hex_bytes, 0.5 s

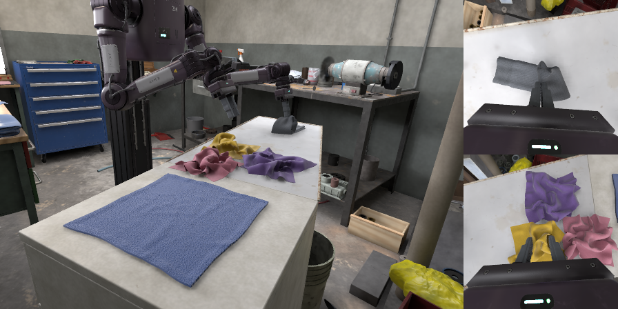R 15 215 1023, 43 88 -21, -44 0 -90, 33. L 275 276 1350, 20 96 -19, -53 -6 -85, 2. Base. Camera 1160, 1 34 94, 100 -4 0

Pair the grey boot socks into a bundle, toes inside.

800800800800800800B327C871692F7A86D68A6FFF800800800
